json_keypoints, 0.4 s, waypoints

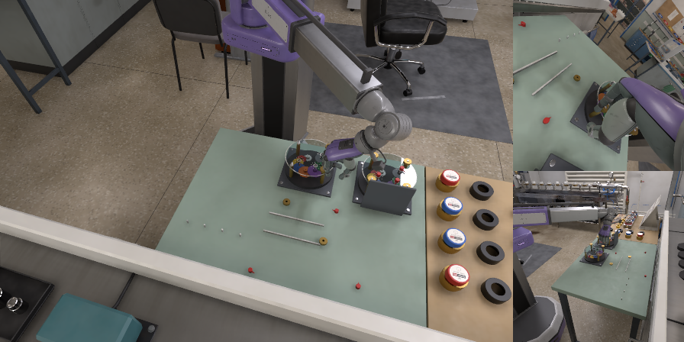R 499 555 90, 0 0 -100, 27 -96 0, 10, tips 15 25 121, 16 63 122, 6 36 87, -9 31 78, -19 32 70. Base. Camera 1114 717 852, -52 -37 -77, -54 84 -4
{"arm": {"points": [498.3, 555.5, 210.0, 494.5, 569.6, 89.9, 502.7, 541.0, 90.0], "thumb": [14.7, 24.6, 121.5], "index": [15.7, 62.6, 121.9], "middle": [6.3, 36.2, 87.0], "ring": [-8.7, 31.2, 78.0], "little": [-18.6, 32.3, 70.1]}, "base": [0.0, 0.0, 0.000]}

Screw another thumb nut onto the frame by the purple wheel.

{"arm": {"points": [496.6, 545.9, 209.6, 492.4, 562.0, 89.6, 501.5, 529.6, 89.6], "thumb": [14.8, 24.8, 121.5], "index": [14.7, 70.4, 122.9], "middle": [6.3, 36.2, 87.1], "ring": [-8.4, 31.2, 77.4], "little": [-18.3, 32.4, 70.6]}, "base": [0.1, 0.0, 0.000]}
